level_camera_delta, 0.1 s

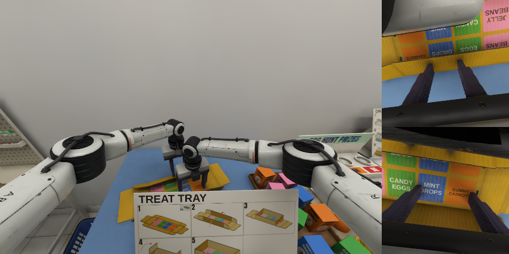R 7 561 344, 0 100 0, 94 0 34, 100. L -59 536 420, 2 100 -5, -94 0 -35, 50. Base. Camera 1376, 0 54 84, 100 0 0

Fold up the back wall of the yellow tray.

R500517500500500500499 L500504500498500500500 B500500500
